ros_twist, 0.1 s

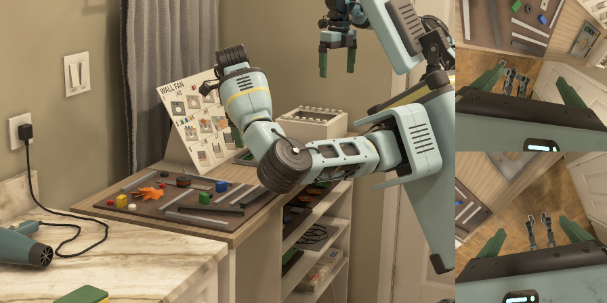R 474 7 323, 0 0 -100, 0 -100 0, 110. L 384 447 239, 20 -41 -89, 43 -78 45, 110. Base. Camera -958 1641 706, 73 -62 -28, -64 -77 0

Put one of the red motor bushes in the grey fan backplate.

right_twist: {linear: {x: 0.000, y: 0.000, z: 0.000}, angular: {x: 0.00, y: 0.00, z: 0.00}}
right_gripper: {position: 0.110}
left_twist: {linear: {x: 0.130, y: -0.117, z: -0.014}, angular: {x: -0.14, y: 0.08, z: -0.15}}
left_gripper: {position: 0.110}
cmd_vel: {linear: {x: 0.000, y: 0.000}, angular: {z: 0.00}}
